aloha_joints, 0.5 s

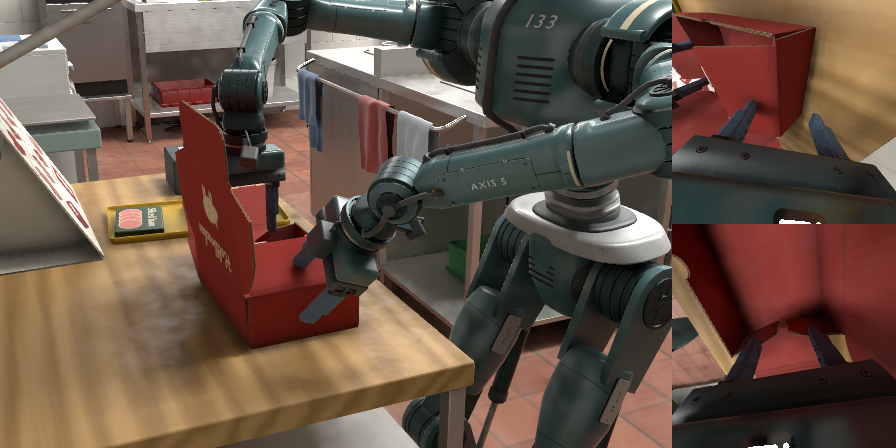R joints 100 29 -114 89 100 -71 151, 499 -132 84, 0 0 -100, 100 -7 0, 66. L joints 90 49 -108 101 102 -32 32, 513 109 83, 27 -61 -75, 26 79 -55, 74. Torso joints 425. Base. Camera 930 996 523, -43 -83 -34, -89 46 0
[1.564, 0.849, -1.887, 1.759, 1.787, -0.560, 0.563, 0.68, 1.752, 0.502, -1.987, 1.560, 1.741, -1.246, 2.635, 0.60, 0.425, 0.000, 0.000, 0.000]

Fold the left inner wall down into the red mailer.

[1.590, 0.713, -1.995, 1.926, 0.886, -0.713, 1.425, 0.40, 1.741, 0.499, -1.992, 1.554, 1.738, -1.239, 2.633, 0.60, 0.425, 0.000, 0.000, 0.000]
